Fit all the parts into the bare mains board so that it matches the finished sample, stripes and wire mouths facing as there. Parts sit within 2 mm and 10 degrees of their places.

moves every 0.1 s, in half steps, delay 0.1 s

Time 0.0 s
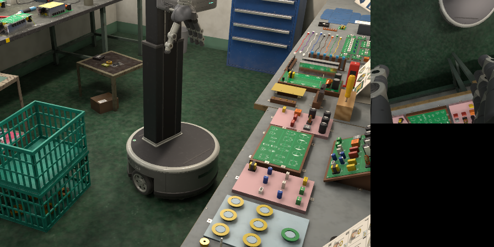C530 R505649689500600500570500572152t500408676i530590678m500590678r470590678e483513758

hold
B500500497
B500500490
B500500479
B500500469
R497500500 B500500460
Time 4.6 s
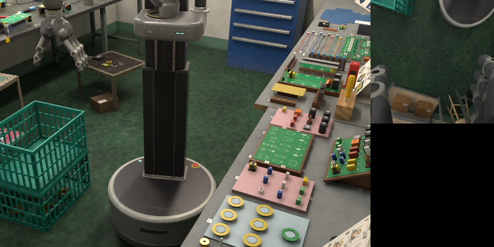C530 R387649617500600500599500489152t500408676i530590678m500590678r470590678e429513676

B564500501
B561500501
B556500501
B552500500
B547500500
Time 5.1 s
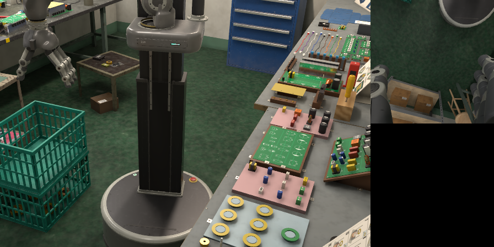C530 R384649584500600500599500490152t500408676i530590678m500590678r470590678e425513644

B542500500
B536500501
B530500501
B524500500
B518500500
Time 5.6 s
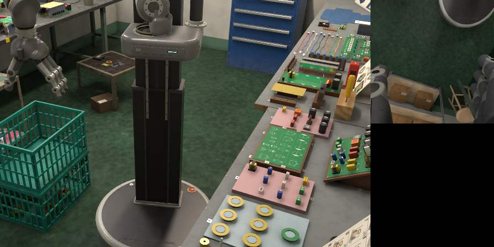C530 R382649564500600500599500490152t500408676i530590678m500590678r470590678e423513625

B511500500
B505500500
B501500503
B500500510
B500500519
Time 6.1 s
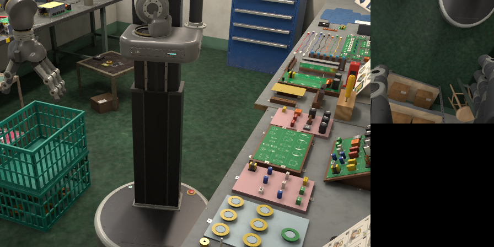C530 R383649561500600500600500491152t500408676i530590678m500590678r470590678e423513621

B500500528
R502500497 B499500535
B499500542
B500500549
B500500555
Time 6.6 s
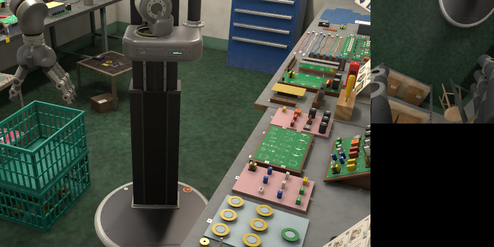C530 R397649548500600500600500505152t500408676i530590678m500590678r470590678e428513614

B500500560
B500500566
R502500501 B500500571
R503500500 B500500574
B500500577
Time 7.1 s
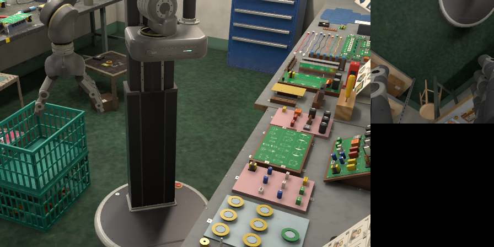C530 R426649531500600500595500531152t500408676i530590678m500590678r470590678e439513603

B500500579
B500500581
B500500580
B500500580
B500500580
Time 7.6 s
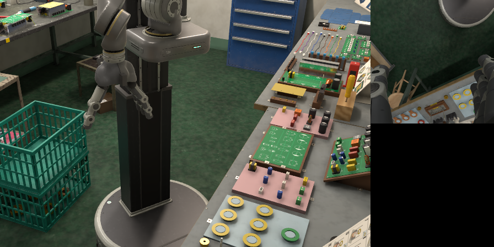C530 R465649522500600500581500559152t500408676i530590678m500590678r470590678e456513594

B500500577
B500500574
B500500570
B500500567
B500500561
